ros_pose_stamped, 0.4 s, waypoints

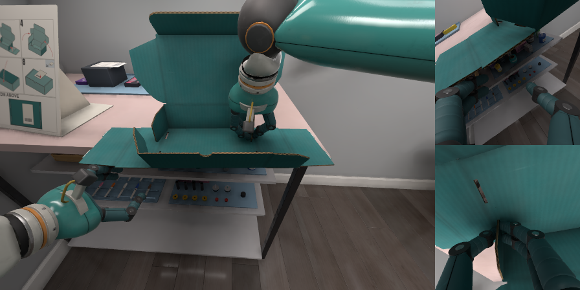R 535 -71 821, 38 -4 -93, 17 98 2, 0, tips 0 -21 145, 12 -6 143, -12 -5 143. L 430 202 748, 83 -25 -50, -49 -77 -42, 63, tips 0 41 145, 12 -40 146, -12 -40 146. Base. Head 0 38. Camera 194 0 1048, 79 0 -62, 0 -100 0
right_pose: {position: {x: 0.5345, y: -0.0711, z: 0.8212}, orientation: {x: 0.087, y: 0.977, z: -0.005, w: 0.193}}
right_gripper: {position: 0.0000}
right_thumb: {thumb_x: 0.0000, thumb_y: -0.0206, thumb_z: 0.1448}
right_index: {index_x: 0.0115, index_y: -0.0060, index_z: 0.1432}
right_middle: {middle_x: -0.0115, middle_y: -0.0049, middle_z: 0.1433}
left_pose: {position: {x: 0.4299, y: 0.2019, z: 0.7484}, orientation: {x: -0.798, y: 0.337, z: -0.497, w: 0.052}}
left_gripper: {position: 0.0633}
left_thumb: {thumb_x: 0.0000, thumb_y: 0.0407, thumb_z: 0.1453}
left_index: {index_x: 0.0115, index_y: -0.0398, index_z: 0.1464}
left_middle: {middle_x: -0.0115, middle_y: -0.0397, middle_z: 0.1464}
base: {forward: 0.0000, left: 0.0000, turn_left: 0.000}
head: {pan: 0.000, tilt: 0.664}

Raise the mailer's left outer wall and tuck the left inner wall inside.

right_pose: {position: {x: 0.5337, y: -0.0718, z: 0.8035}, orientation: {x: 0.087, y: 0.974, z: -0.004, w: 0.207}}
right_thumb: {thumb_x: 0.0000, thumb_y: -0.0107, thumb_z: 0.1415}
right_index: {index_x: 0.0115, index_y: -0.0095, index_z: 0.1416}
right_middle: {middle_x: -0.0115, middle_y: -0.0091, middle_z: 0.1415}
left_pose: {position: {x: 0.4302, y: 0.2019, z: 0.7469}, orientation: {x: -0.799, y: 0.338, z: -0.495, w: 0.052}}
left_gripper: {position: 0.0635}
left_thumb: {thumb_x: 0.0000, thumb_y: 0.0410, thumb_z: 0.1453}
left_index: {index_x: 0.0115, index_y: -0.0401, index_z: 0.1464}
left_middle: {middle_x: -0.0115, middle_y: -0.0400, middle_z: 0.1465}
base: {forward: 0.0007, left: -0.0001, turn_left: 0.000}
head: {pan: 0.002, tilt: 0.658}
